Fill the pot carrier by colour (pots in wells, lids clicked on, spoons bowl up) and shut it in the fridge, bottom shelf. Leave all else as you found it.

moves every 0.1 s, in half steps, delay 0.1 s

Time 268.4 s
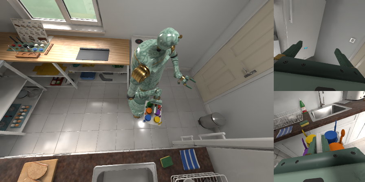C560 R562721317483531407402500518016e501717360 L683708396577500436564500577110e637692502

hold
B501501499
B503506495
B508512488
B512519481
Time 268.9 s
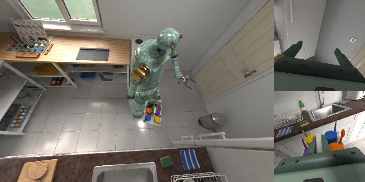C560 R562721317482531407402500519016e501717360 L684708395576500435565500576110e638692502

B517526475
B521532470
B525538464
B528542459
B531546454
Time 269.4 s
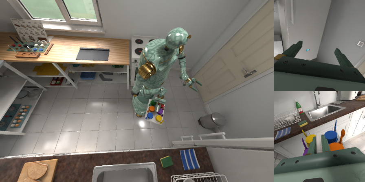C560 R571721322470531410405500532016e517717373 L702708384567500426574500567110e671692495

B534550451
B536553448
B538555446
B539556444
B539557443
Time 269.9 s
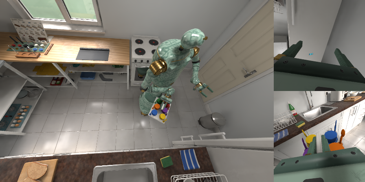C560 R586721327453531418413500550016e542717388 L726708362552500414586500552110e717692477

B539557444
B538556446
B536554448
B535552449
B533548453
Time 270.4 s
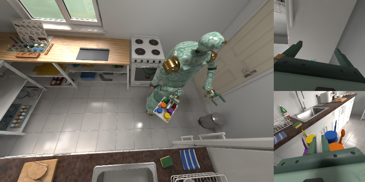C560 R601721330437531429425500566016e570717398 L746708335533500406594500533110e760692450

B529543458
B526539462
B522533467
B518528473
B514522479
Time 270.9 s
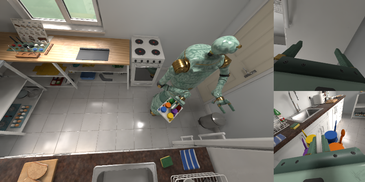C560 R612721329428531438435500576016e590717401 L755708315520500402598500520110e785692427

B509515486
B505508492
hold
hold
hold
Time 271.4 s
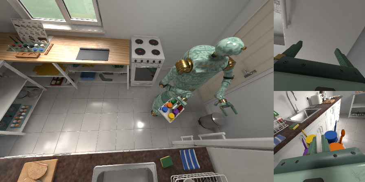C560 R614721329426531440437500578016e595717402 L757708311517500401599500517110e790692422

hold
hold
L490504494500498500460
L474510488500496500460
L452522475500494500460
